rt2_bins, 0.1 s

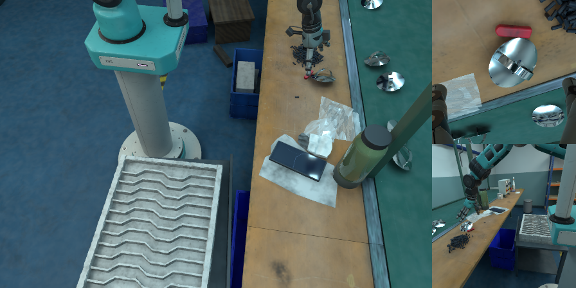R 14 674 850, 5 32 -95, -93 36 8, 106, tips 0 -64 122, 19 79 115, 0 62 123, -19 79 115. Camera 893 453 1585, -55 -8 -83, -14 99 0

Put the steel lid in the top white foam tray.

0 128 128 128 128 128 128 0 128 128 128 128 129 128 128 128 128 128 129 128
